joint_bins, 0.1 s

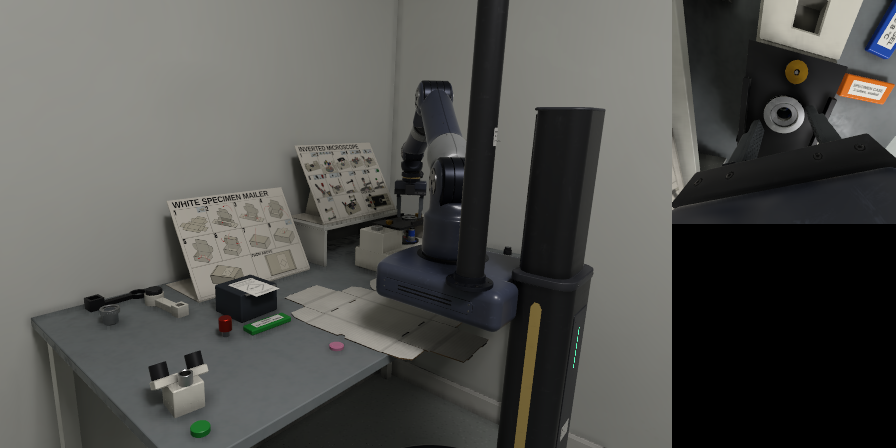R joints 47 62 53 0 65 14, 471 -439 929, 0 0 -100, -87 -50 0, 64. Torso joints 571. Base. Camera -442 964 1265, 65 -72 -22, -74 -67 2

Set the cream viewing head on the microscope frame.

125 117 145 129 122 126 148 128 128 128 128
